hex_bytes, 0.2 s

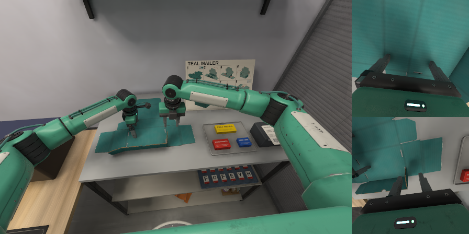R -22 507 445, -6 100 -1, 99 6 11, 46. L -227 611 509, 0 100 0, 12 0 -99, 110. Base. Head -6 46. Camera 626, 0 72 70, 100 0 0

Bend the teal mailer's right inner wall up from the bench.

8A89DC87D8238017FF647800800800800800800000800800800800800
